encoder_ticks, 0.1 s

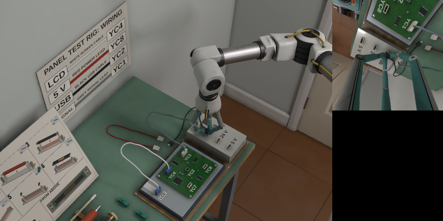R joints 73 48 -73 97 -105 98 -124, 513 -211 76, -1 -8 -100, 98 -17 0, 8, tips 0 -11 200, 8 6 200, -9 -6 198. Torso joints 390. Base. Camera 172 761 1437, 29 -56 -78, -89 -46 0
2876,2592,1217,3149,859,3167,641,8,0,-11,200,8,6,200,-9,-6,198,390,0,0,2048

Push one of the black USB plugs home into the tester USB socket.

2876,2592,1217,3150,858,3165,641,8,0,-9,198,-1,-20,189,1,7,198,390,0,0,2048
